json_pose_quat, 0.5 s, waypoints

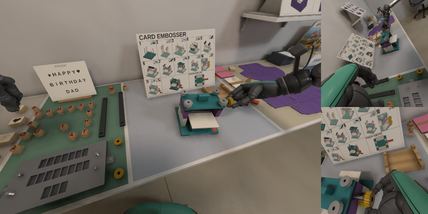R 498 -274 98, -29 75 -59, 92 6 -38, 17, tips 15 23 124, 15 66 125, 7 45 63, -10 43 56, -22 42 51. L 329 303 243, 8 -12 -99, -58 80 -15, 33, tips 16 -23 124, 23 -71 126, 6 -70 125, -10 -40 66, -21 -39 60. Base. Head 0 32. Camera 198 0 387, 69 0 -72, 0 -100 0
{"right": {"position": [0.498, -0.274, 0.098], "rotation": [0.423, -0.667, -0.592, -0.159], "gripper": 0.017, "thumb": [0.015, 0.023, 0.124], "index": [0.015, 0.066, 0.125], "middle": [0.007, 0.045, 0.063], "ring": [-0.010, 0.043, 0.056], "little": [-0.022, 0.042, 0.051]}, "left": {"position": [0.329, 0.303, 0.243], "rotation": [0.019, -0.306, 0.949, -0.072], "gripper": 0.033, "thumb": [0.016, -0.023, 0.124], "index": [0.023, -0.071, 0.126], "middle": [0.006, -0.070, 0.125], "ring": [-0.010, -0.040, 0.066], "little": [-0.021, -0.039, 0.060]}, "base": [0.000, 0.000, 0.000], "head": [-0.001, 0.553]}

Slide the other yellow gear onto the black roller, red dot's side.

{"right": {"position": [0.496, -0.263, 0.094], "rotation": [0.419, -0.672, -0.590, -0.158], "gripper": 0.002, "thumb": [0.015, 0.039, 0.120], "index": [0.017, 0.050, 0.120], "middle": [0.007, 0.044, 0.063], "little": [-0.021, 0.041, 0.051]}, "left": {"thumb": [0.015, -0.023, 0.125], "index": [0.024, -0.071, 0.126], "middle": [0.006, -0.070, 0.126]}, "head": [0.001, 0.553]}
